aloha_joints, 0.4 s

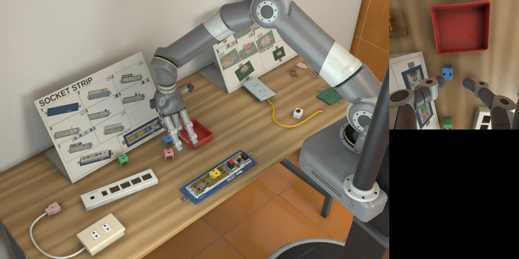R joints -17 54 18 82 -34 57 -149, 610 314 81, -2 0 -100, -100 6 2, 30, tips 0 -28 176, 30 123 158, 0 25 178, -30 124 158. Torso joints 811. Base. Camera -527 1008 1318, 60 -42 -68, -58 -82 0
[-0.305, 0.935, 0.321, 1.435, -0.599, 0.988, -2.609, 0.20, 0.000, -0.028, 0.176, 0.030, 0.123, 0.158, 0.000, 0.025, 0.178, -0.030, 0.124, 0.158, 0.811, 0.000, 0.000, 0.000]

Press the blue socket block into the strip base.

[-0.311, 0.979, 0.311, 1.385, -0.607, 0.981, -2.605, 0.20, 0.000, -0.028, 0.176, 0.030, 0.125, 0.156, 0.000, 0.026, 0.178, -0.030, 0.126, 0.156, 0.811, 0.000, 0.000, 0.000]
